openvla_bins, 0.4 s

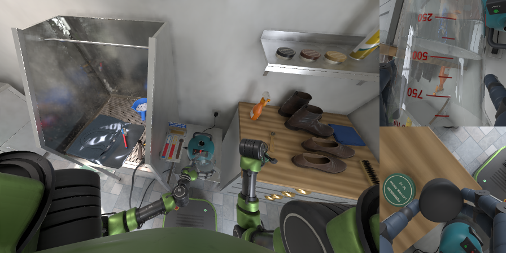R 353 189 678, 26 66 71, -72 62 -31, 52, tips 0 -37 145, 12 32 146, -12 30 146. L 89 229 759, 78 -25 58, -61 -54 59, 117, tips 0 68 147, 12 -64 147, -12 -68 148. Base. Head 5 55. Camera 1650, 0 -57 -82

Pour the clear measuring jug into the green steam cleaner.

128 128 128 128 128 128 74 128 128 128 128 128 128 128 128 128 143 108 157 124 120 100 208 128 128 128 128 129 128 128 127 128 128 128 128 128 128
